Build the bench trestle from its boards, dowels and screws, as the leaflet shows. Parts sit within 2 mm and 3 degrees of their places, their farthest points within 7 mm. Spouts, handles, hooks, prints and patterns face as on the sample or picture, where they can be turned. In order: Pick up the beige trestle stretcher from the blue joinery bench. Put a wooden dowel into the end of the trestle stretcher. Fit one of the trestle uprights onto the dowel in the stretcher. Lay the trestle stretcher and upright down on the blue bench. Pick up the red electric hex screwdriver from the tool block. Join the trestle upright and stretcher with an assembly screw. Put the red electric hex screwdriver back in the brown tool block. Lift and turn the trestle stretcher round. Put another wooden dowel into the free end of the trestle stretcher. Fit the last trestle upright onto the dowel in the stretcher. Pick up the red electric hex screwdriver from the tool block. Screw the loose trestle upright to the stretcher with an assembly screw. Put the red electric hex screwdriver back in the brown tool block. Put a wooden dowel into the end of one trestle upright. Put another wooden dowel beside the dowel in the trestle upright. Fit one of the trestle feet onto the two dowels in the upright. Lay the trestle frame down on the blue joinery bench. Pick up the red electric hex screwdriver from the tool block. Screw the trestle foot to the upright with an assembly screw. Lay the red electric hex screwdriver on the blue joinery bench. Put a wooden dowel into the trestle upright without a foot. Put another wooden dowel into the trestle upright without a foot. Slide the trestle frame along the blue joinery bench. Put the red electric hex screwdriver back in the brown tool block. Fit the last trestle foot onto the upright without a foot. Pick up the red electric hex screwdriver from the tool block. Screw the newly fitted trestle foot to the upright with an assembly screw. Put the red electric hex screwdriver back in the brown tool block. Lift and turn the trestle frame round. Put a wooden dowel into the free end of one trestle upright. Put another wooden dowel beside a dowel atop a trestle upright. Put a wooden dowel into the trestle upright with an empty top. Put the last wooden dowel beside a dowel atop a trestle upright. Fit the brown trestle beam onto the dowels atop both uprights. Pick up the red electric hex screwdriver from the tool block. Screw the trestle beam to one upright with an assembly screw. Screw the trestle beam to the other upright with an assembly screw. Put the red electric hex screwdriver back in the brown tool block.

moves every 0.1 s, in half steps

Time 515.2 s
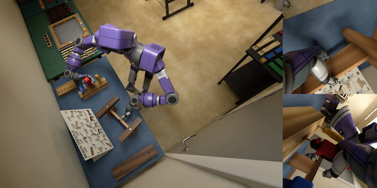C568 R375782383553503415585496553058t515508624i521584625m505578625r487580622e358753471 L443805312430500429500400500063t515494624i521416626m504415625r488415622e545763347

hold
Rt500501500
hold
hold
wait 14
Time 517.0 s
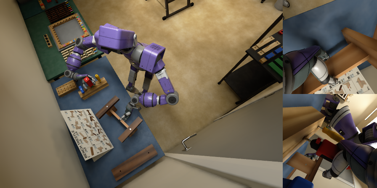C568 R375782383553503415585496553060t515509624i521584625m504584625r487585621e358753471 L443805312430500429500400500063t515494624i521416626m504415625r488415622e545764347

R490500515
R480498533
R472498544
R468498551
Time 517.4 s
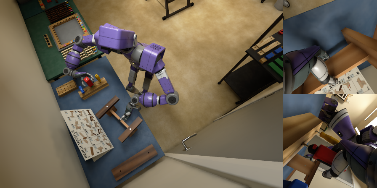C568 R370782390553503415585496553060t515509624i521584625m504584625r487585621e357750474 L443805312430500429500400500063t515494624i521416626m504415625r488415622e545764347

R466496555
R467490553
R476468537 Lt504445483
R488448518
